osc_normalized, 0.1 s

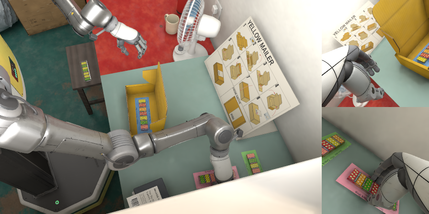R 629 -518 799, 0 0 -100, -24 -97 0, 33, tips 14 25 134, 24 75 135, 6 73 135, -12 72 131. L 533 74 922, 11 -9 -99, -78 61 -14, 40, tips 14 -23 134, 25 -79 135, 7 -79 135, -11 -79 131. Base. Camera 287 -607 1823, 24 40 -89, 89 -45 4

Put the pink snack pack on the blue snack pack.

[0.000, 0.000, 0.124, 0.000, 0.000, 0.000, 0.65, 0.000, 0.009, -0.001, 0.000, -0.011, 0.000, -0.001, -0.011, 0.000, 0.000, 0.000, 0.000, 0.000, 0.000, 0.000, 0.000, 0.000, 0.000, 0.23, 0.000, 0.000, 0.000, 0.000, 0.000, 0.000, 0.000, 0.000, 0.000, 0.000, 0.000, 0.000, 0.000, 0.000, 0.000]
